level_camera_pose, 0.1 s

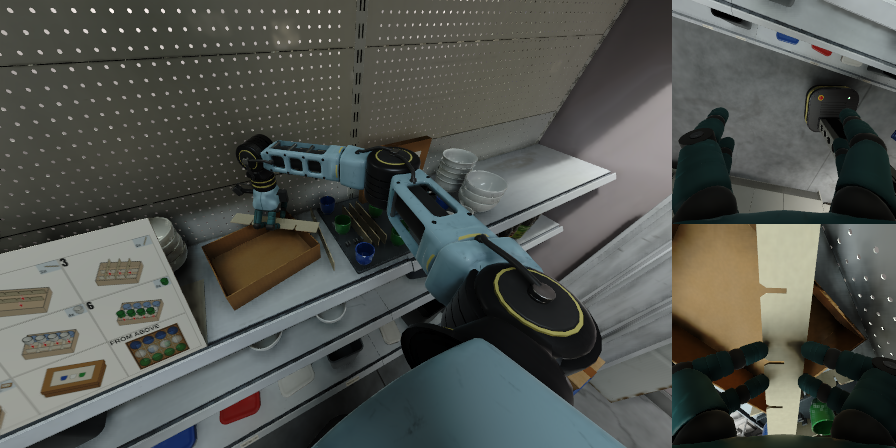R -178 453 477, 1 100 -1, 14 0 99, 27, tips 18 -21 109, 19 22 109, -19 21 109, -19 -22 109. L -520 420 -163, 0 100 0, 74 0 67, 112, tips 19 66 131, 19 -66 131, -19 -66 131, -19 66 131. Base. Head -42 43. Camera 544, 0 69 73, 100 0 0
R456613369501600499514500599027t500500500i500500500m500500500r500500500 L370605209500600500574500567112t500500500i500500500m500500500r500500500 B500500500 E500500

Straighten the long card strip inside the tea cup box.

R455618372501600499507500600013t500504498i499496498m499495497r499504497
